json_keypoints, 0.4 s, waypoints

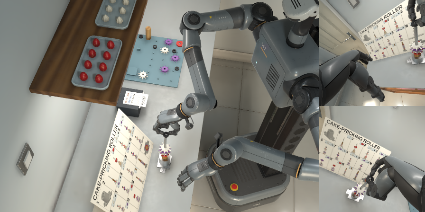R 584 87 1056, 8 18 -98, 85 -53 -2, 7, tips 17 29 108, 25 61 109, 6 44 68, -13 41 61. L 530 300 1049, 1 0 -100, -100 0 -1, 96, tips 17 13 122, 29 -106 123, 6 -107 125, -18 -107 121. Base. Camera 841 835 2437, -16 -53 -83, -96 28 1
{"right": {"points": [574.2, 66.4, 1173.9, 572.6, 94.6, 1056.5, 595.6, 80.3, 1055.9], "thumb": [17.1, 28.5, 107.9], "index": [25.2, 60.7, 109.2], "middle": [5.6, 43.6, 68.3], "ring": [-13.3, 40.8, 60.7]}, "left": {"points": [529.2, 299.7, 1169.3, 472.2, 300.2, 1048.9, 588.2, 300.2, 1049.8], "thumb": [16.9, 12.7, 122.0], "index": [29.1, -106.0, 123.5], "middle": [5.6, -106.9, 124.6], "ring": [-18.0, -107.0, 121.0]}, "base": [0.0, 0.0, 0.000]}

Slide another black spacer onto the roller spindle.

{"right": {"points": [574.7, 65.2, 1127.7, 576.3, 93.7, 1010.7, 593.3, 83.1, 1010.1], "thumb": [18.3, 31.6, 106.8], "index": [25.2, 57.7, 108.4], "middle": [5.6, 43.6, 68.4], "ring": [-13.4, 40.8, 60.8]}, "left": {"points": [529.3, 300.4, 1169.1, 472.2, 300.7, 1048.7, 588.2, 300.8, 1049.6]}}
